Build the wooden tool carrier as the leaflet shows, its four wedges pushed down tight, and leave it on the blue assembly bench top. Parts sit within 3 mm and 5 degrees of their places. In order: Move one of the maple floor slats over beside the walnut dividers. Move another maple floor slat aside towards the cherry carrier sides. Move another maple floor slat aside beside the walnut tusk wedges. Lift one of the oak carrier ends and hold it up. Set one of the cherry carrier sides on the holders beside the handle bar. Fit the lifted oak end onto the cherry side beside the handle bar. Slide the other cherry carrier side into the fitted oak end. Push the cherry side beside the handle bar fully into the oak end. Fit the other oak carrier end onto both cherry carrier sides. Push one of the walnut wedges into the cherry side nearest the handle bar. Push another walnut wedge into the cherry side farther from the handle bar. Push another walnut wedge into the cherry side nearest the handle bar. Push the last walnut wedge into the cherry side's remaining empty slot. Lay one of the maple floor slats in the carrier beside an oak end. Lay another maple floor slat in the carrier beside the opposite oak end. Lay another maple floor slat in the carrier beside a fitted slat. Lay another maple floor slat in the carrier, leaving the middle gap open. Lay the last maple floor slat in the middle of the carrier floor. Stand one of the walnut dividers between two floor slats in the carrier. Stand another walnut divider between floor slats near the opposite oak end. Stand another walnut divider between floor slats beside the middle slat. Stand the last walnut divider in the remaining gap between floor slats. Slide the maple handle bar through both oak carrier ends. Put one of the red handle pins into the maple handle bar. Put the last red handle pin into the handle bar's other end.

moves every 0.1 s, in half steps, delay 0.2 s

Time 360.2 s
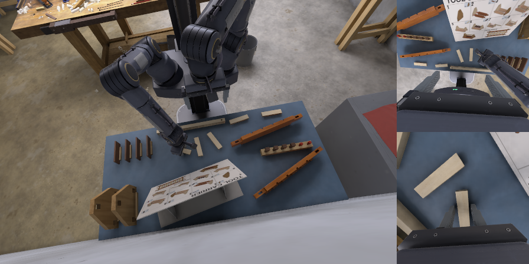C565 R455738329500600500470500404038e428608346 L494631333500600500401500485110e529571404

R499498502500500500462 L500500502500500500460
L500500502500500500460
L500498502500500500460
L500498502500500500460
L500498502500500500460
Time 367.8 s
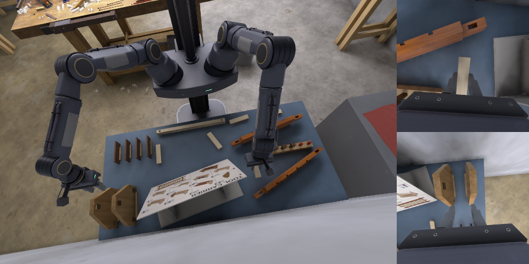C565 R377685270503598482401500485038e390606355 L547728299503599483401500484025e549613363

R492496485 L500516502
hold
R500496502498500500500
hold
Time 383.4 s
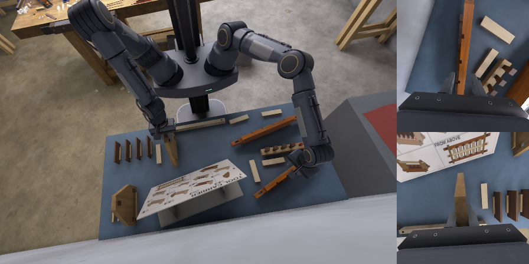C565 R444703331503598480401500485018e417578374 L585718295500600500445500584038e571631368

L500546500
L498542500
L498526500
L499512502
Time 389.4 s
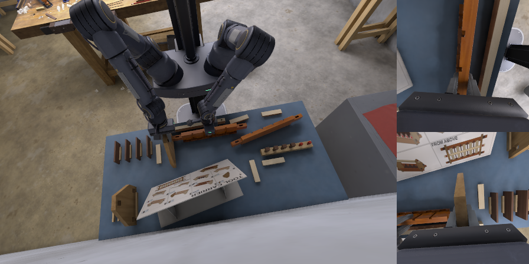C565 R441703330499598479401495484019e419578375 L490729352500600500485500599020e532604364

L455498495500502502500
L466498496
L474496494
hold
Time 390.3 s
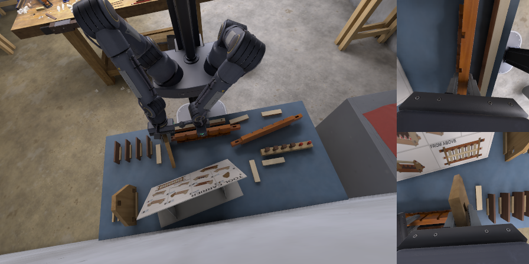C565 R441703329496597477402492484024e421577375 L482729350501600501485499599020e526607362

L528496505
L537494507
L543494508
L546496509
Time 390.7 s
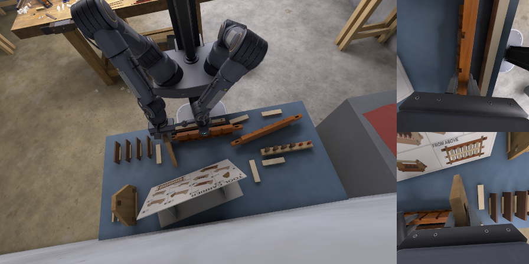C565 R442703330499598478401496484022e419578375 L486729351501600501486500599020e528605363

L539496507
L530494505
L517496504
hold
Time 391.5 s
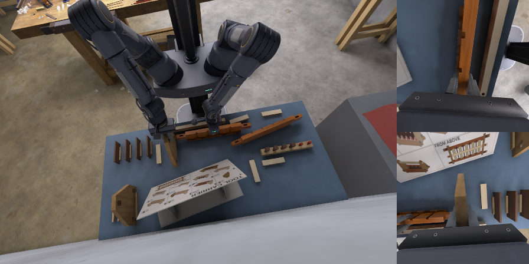C565 R443703331503598479401500485018e417578375 L497728352499600500486500599020e536603365

L476498502
L471496499
L464496495
L451496494e477514489
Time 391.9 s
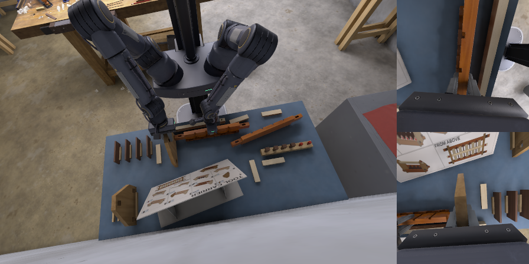C565 R443703331503598479401500485018e417578375 L494729352500600501485499599020e533603365

L449498494
L453498495
L466496496
L479498497
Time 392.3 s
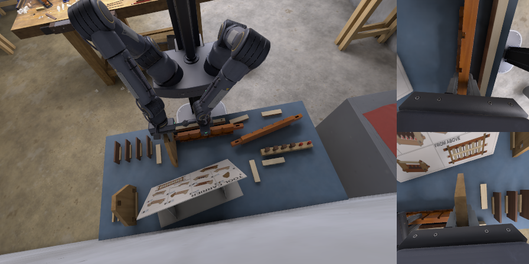C565 R443703330503598479401500485018e417578375 L484729351500600501485499599020e527606362

L489498499
hold
hold
L500498502498500500518
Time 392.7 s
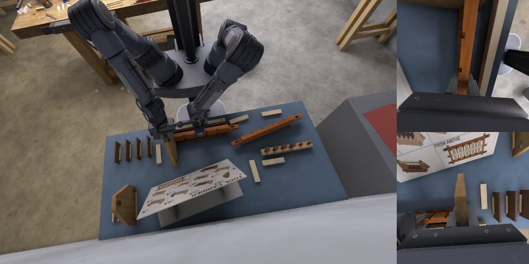C565 R443703330503598479401499485018e417578375 L480729350500600501485499599020e525607362

hold
hold
hold
hold
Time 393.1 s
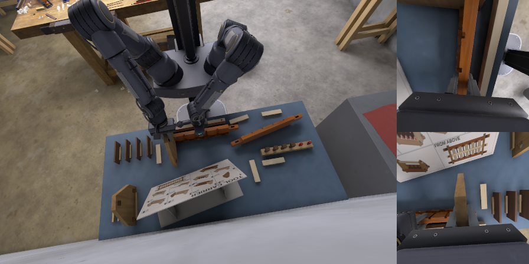C565 R443703330503598479401499485018e418578375 L480729350499600500485500599021e524607362

hold
L502488501
L502466501
L509442504500498500500
L524430504
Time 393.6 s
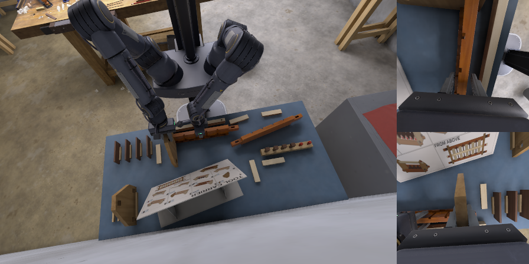C565 R443703331503598479401500485018e417578375 L480728350499600500485500599038e525606362

L555436505500496500500
L591458508500494500500
L618478512500492500500
L635490512500490500500
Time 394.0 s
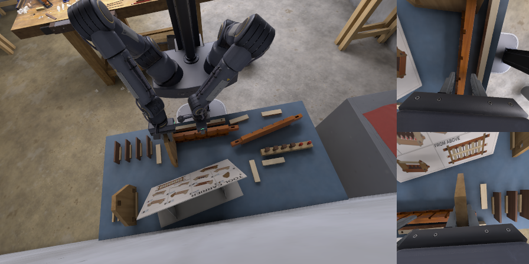C565 R443703331503598479401500485018e417578375 L485715351499600500484500599038e533597369

L641500511502490500500e594490549
L640506509502490500500e590498548
L638510507500490498500e580500550
L640512507500488498500
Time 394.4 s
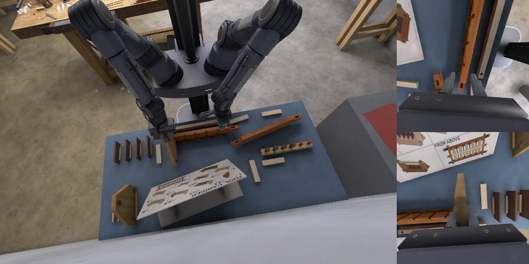C565 R443703331503598479401499485018e418578375 L511713352499600500477500597038e552592379

L637512505500488498500
L636510501500488500500
L630508499500490498500
L615506498500492498500
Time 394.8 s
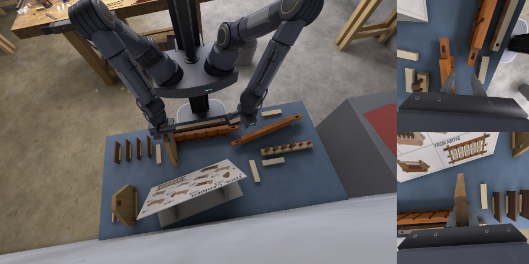C565 R443703331503598479401499485018e417578375 L543715353500600500469500595038e570593392

L590502496500494498500
L559500496500496500500
L532498496
L512498499
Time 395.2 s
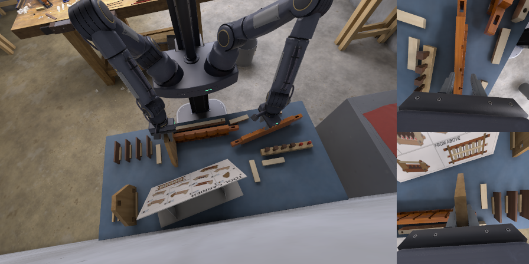C565 R443703331503598479401499485018e417578375 L563717352500600500464500593038e577595397

hold
hold
hold
hold
hold
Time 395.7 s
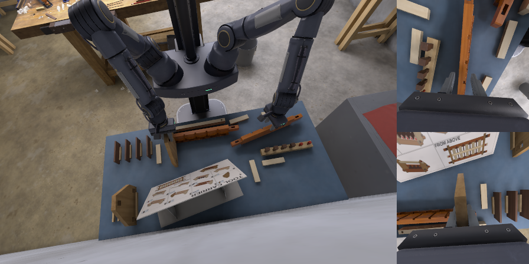C565 R443703331503598479401499485018e417578375 L568717352500600500463500593038e579596399

L496498501
hold
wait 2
L499514502
L499532502
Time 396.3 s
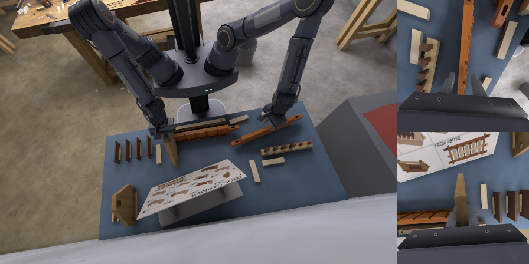C565 R443703331503598479401499485018e417578375 L568717351500600500463500593038e578596398

L500546500
L502548500
L500542502
L500530502
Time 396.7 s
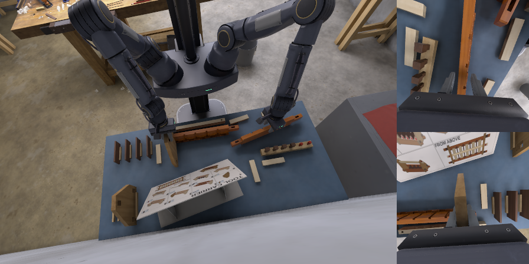C565 R443703331503598479401499485018e417578375 L568725351500600500463500593038e580601393

L498514500
hold
L499498502
hold
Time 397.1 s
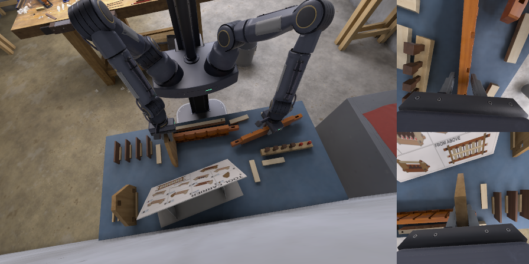C565 R443703331503598479401499485018e417578375 L568729351500600500463500593038e580604391

L500498502500500500462
hold
hold
hold
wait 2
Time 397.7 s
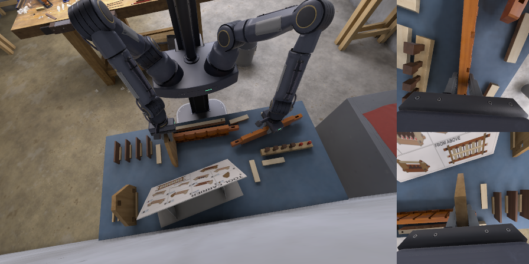C565 R443703331503598479401500485018e417578375 L568729351500600500463500593020e580604391

L499496502
L494486499
L484474494
L458468481500504498500
L430468468500508498500
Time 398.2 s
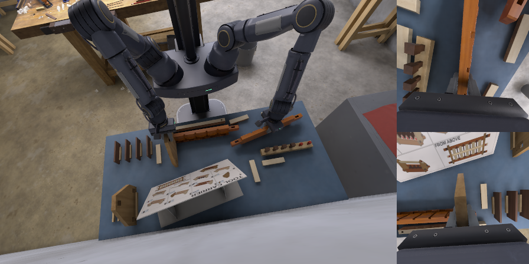C565 R443703331503598479401499485018e417578375 L567727351500600500463500593020e579603391

L404470454500510500500
L390470447500510502500e458502455
L381472443499512502500e453506450
L381474445498512500500e446508447
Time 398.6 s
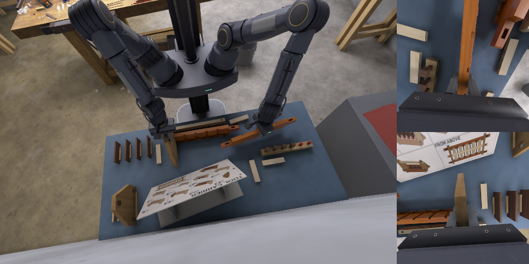C565 R443703331503598479401500485018e417578375 L552722344500600501468500595020e573600387

L381484445500512500500e440518443
L382496447500512500500
L381512445498512500500
L388522445498512500500
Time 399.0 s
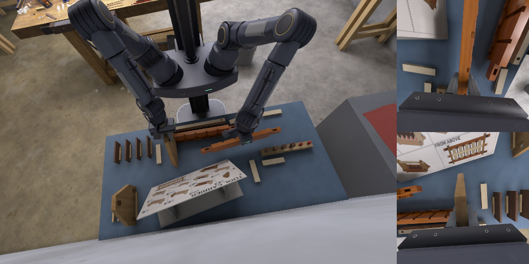C565 R443703331503598479401500485018e417578375 L525719331500600501477499597020e559604373

L402530454498510500500
L422532466499508502500
L452530481
L475524492500502500500
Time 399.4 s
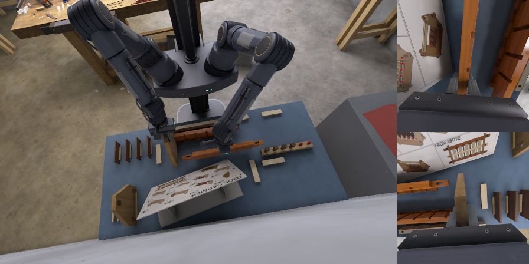C565 R443703331503598479401500485018e417578375 L506724322500600500483500599020e547610364

L491512498
hold
L500498502
hold
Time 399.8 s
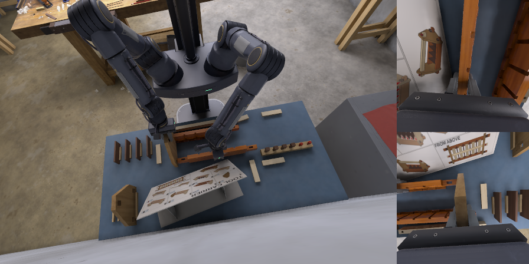C565 R443703331503598479401500485018e417578375 L501728320500600500485500599020e542616360

hold
hold
L502496501
L504496501
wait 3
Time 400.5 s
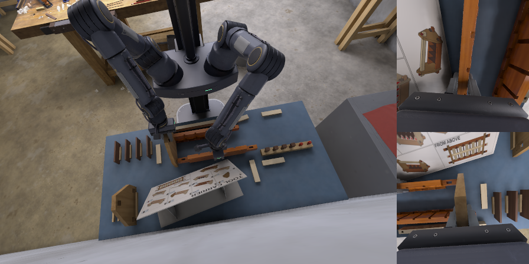C565 R443703331503598479401500485018e417578375 L501729320500600500485500599020e542616360

L492498502
L484498500500502502500
L475498498
L468498497
L458498498
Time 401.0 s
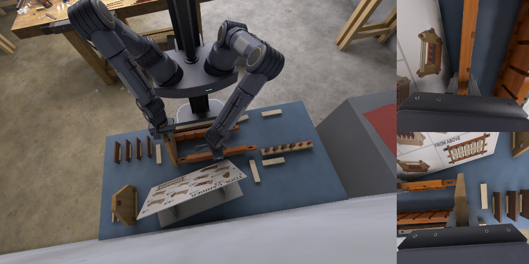C565 R443703331503598479401500485018e417578375 L499729319500600500485499599020e541617359

L448498496
L445498493
L445496495
L447496495
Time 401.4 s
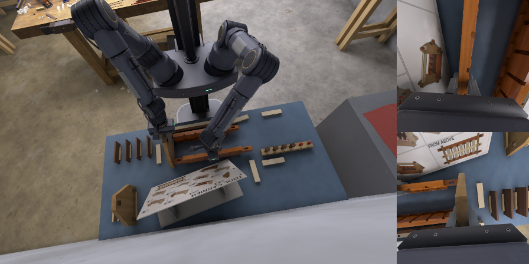C565 R441703330497598479401495489019e420578375 L494729319500600501485499599020e537618358

L456496496
L466496496
L475496498
hold
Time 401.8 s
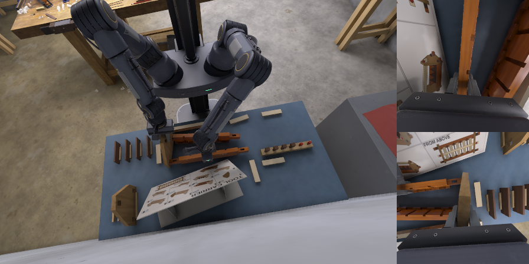C565 R440703331495598480401493490023e420578375 L488729318502600501486499599020e532619357

hold
L495496503e510504500
L510496506e521500503
L527496508e530496505
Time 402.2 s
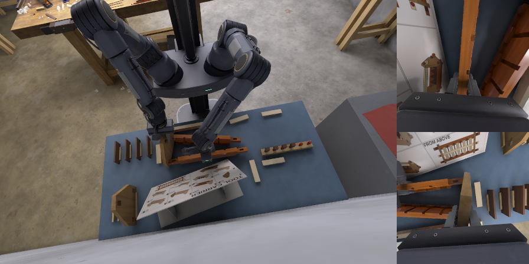C565 R440703331495598481401493490024e420578375 L488729318502600501486499599020e532619357

L535496510e535494508
L540494511
L542494510
L537494509
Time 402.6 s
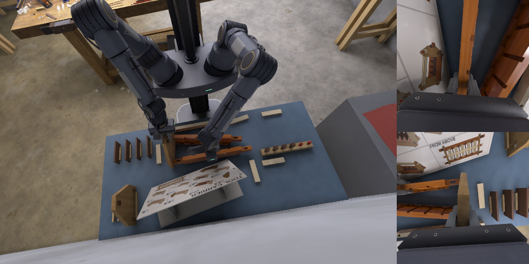C565 R443703330500598479401497487018e419578375 L495729319500600500485500599020e538618358

L531496507
hold
L507498502
hold
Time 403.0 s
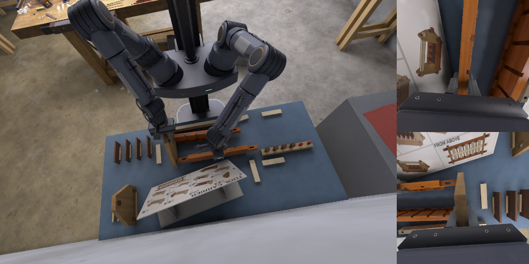C565 R443703330503598479401500485018e417578375 L501729320499600501486499599020e543617360

hold
L496496499
L489496497
L486498495
L489498497
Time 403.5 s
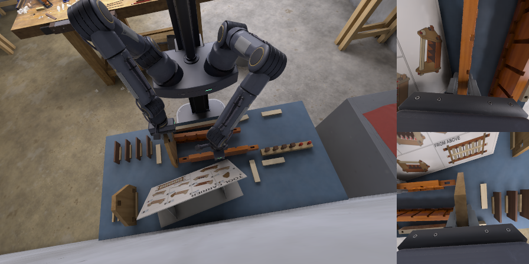C565 R443703331503598479401500485018e417578375 L501729320499600501486499599020e542617359

hold
L498496500
hold
hold
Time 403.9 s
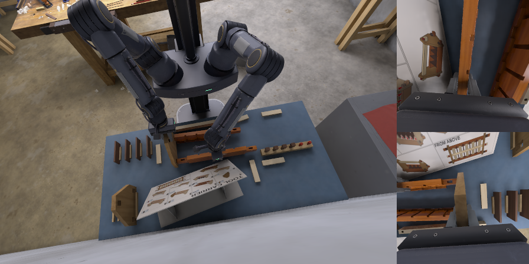C565 R443703331503598479401500485018e417578375 L499729319499600501486499599020e541617359

L502496501500500498500
L500494502
L492494502
L482496500
L466498496
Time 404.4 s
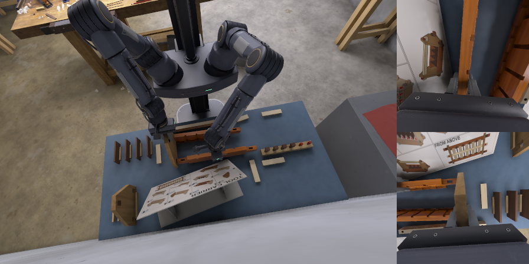C565 R443703331503598479401500485018e417578375 L499728319500600500486500599020e541617359

L451498494
L441496494
L439496494498498500500
L445496495
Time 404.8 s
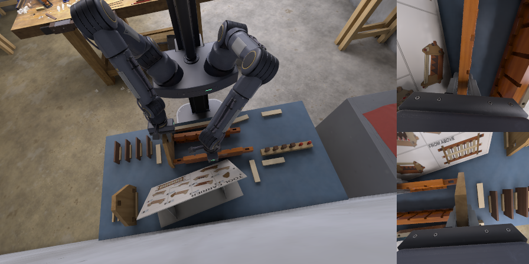C565 R441703330497598479401495489019e419578375 L493729318501600501486499599020e537618358

L452496496
hold
hold
L473494498
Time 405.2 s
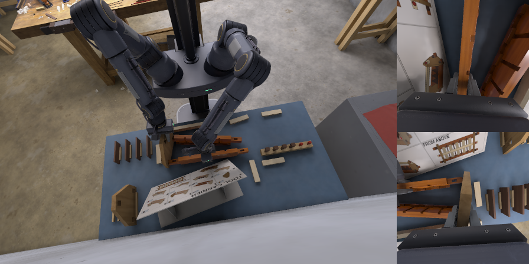C565 R439703331495598481401493491024e419578375 L488729317503600501486500599020e532619357

hold
L475494500
L488494501
L505494503
L520494507
L533494510
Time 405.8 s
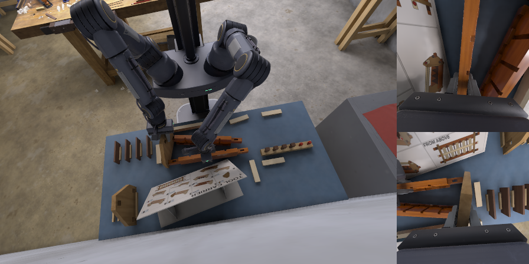C565 R440703330496598480401494490024e419578375 L489729317502600500485500599020e532619357

L537492509
L539492509
L537494509e537498507
L529494507
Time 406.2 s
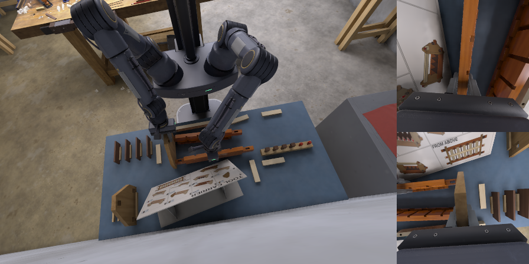C565 R443703330501598479401498486018e419578375 L496728318501600500485500599020e537617358

L518498506
L507498502
hold
hold
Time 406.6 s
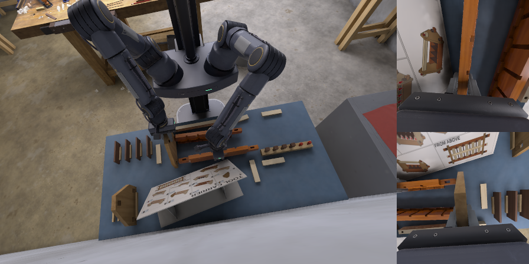C565 R443703331503598479401500485018e417578375 L501728319500600500485500599020e542616360

L494498499
L487500497
hold
hold
